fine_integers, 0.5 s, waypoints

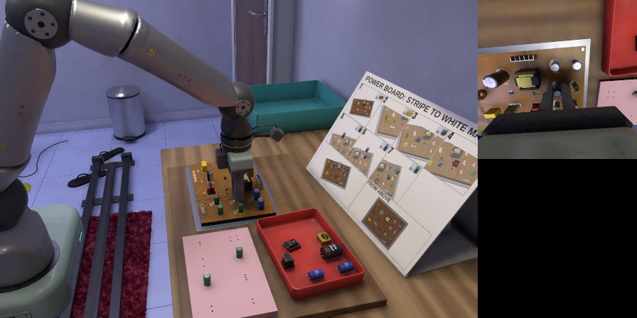R 524 28 56, 0 1 -100, 1 -100 -1, 15. Base. Camera 381 -693 561, 17 85 -49, 98 -21 -1
52385,2787,5585,-31362,-155,-19,1512,0,0,0

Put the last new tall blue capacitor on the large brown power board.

52413,2854,4689,-31421,-14,-33,1313,2,48,0
